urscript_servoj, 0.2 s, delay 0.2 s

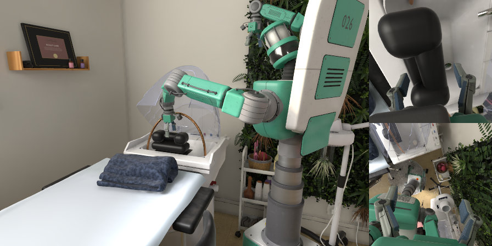R joints 168 8 30 60 -15 -113 23, 409 -243 785, 0 0 -100, 0 -100 0, 116. L joints 107 19 48 62 -49 -58 57, 679 195 256, 9 -16 -98, 50 -85 18, 92. Torso joints 237. Base. Camera -500 1003 637, 77 -60 -22, -61 -79 0
servoj([2.9371, 0.1395, 0.5268, 1.0394, -0.2612, -1.9792, 0.3948]) # right
rq_move(0) # right
servoj([1.8680, 0.3323, 0.8331, 1.0824, -0.8607, -1.0136, 1.0002]) # left
rq_move(53) # left
set_torso([0.237])
set_base([0.000, 0.000, 0.0000])

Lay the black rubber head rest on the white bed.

servoj([2.9383, 0.1384, 0.5277, 1.0403, -0.2596, -1.9793, 0.3964]) # right
servoj([1.7822, 0.2904, 0.8293, 1.0078, -0.8643, -0.9735, 0.9821]) # left
rq_move(67) # left
set_base([0.000, 0.000, -0.0005])
